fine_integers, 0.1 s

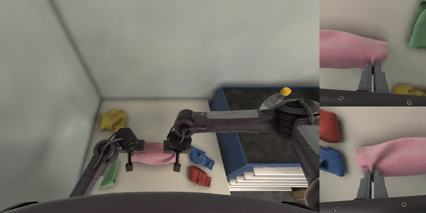R 367 -72 937, 14 0 -99, 1 100 0, 4. L 369 118 938, 14 0 -99, 0 100 0, 4. Base. Head 0 54. Camera 127 0 1643, 58 0 -81, 0 -100 0
36653,-7159,93727,204,30039,17,427,36875,11835,93790,77,30002,29,398,0,0,0,-3,9495

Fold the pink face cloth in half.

36280,-7167,93391,200,30089,17,393,36458,11836,93465,77,30095,29,0,10,5,0,2,9493
